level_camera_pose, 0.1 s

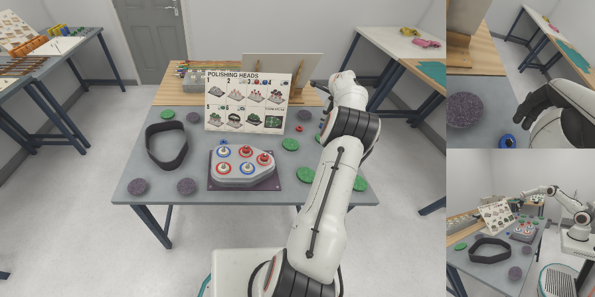R 546 649 790, -1 100 -1, 73 2 68, 45, tips 21 33 176, 33 100 178, 9 100 178, -14 57 94, -30 56 84. Base. Camera 713, 0 75 66, 100 0 0
R636662447499600499573502568045t500500500i500500500m500500500r500500500l500500500 B500500500

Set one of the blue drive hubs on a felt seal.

R639665449499600500573501568045l500500499
